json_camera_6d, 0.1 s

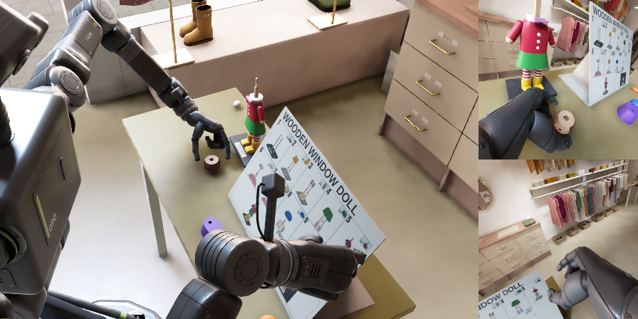R 147 135 734, 29 -2 96, 92 28 -27, 24, tips 15 20 124, 15 74 125, 6 43 74, -10 40 66, -21 39 60. L -80 -10 1373, 7 99 -10, -100 6 -8, 47, tips 15 -6 124, 15 -93 125, 6 -44 74, -10 -40 66, -21 -39 59. Base. Camera 982, 1 -72 -70
{"right": {"position": [0.147, 0.135, 0.734], "rotation": [0.261, -0.961, -0.097, 0.921, 0.278, -0.275], "gripper": 0.024, "thumb": [0.015, 0.020, 0.124], "index": [0.015, 0.074, 0.125], "middle": [0.006, 0.043, 0.074], "ring": [-0.010, 0.040, 0.066], "little": [-0.021, 0.039, 0.060]}, "left": {"position": [-0.080, -0.010, 1.373], "rotation": [0.074, -0.107, -0.992, -0.995, 0.058, -0.080], "gripper": 0.047, "thumb": [0.015, -0.006, 0.124], "index": [0.015, -0.093, 0.125], "middle": [0.006, -0.044, 0.074], "ring": [-0.010, -0.040, 0.066], "little": [-0.021, -0.039, 0.059]}, "base": [0.000, 0.000, 0.000]}

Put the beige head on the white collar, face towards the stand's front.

{"right": {"position": [0.148, 0.135, 0.734], "rotation": [0.261, -0.960, -0.097, 0.921, 0.278, -0.274], "gripper": 0.024, "thumb": [0.015, 0.019, 0.124], "index": [0.015, 0.074, 0.125], "middle": [0.006, 0.044, 0.074], "ring": [-0.010, 0.040, 0.066], "little": [-0.021, 0.040, 0.060]}, "left": {"position": [-0.078, 0.006, 1.372], "rotation": [0.073, -0.106, -0.992, -0.995, 0.058, -0.079], "gripper": 0.042, "thumb": [0.015, -0.011, 0.124], "index": [0.015, -0.091, 0.125], "middle": [0.006, -0.044, 0.073], "ring": [-0.010, -0.041, 0.065], "little": [-0.021, -0.039, 0.059]}, "base": [0.000, 0.000, 0.000]}
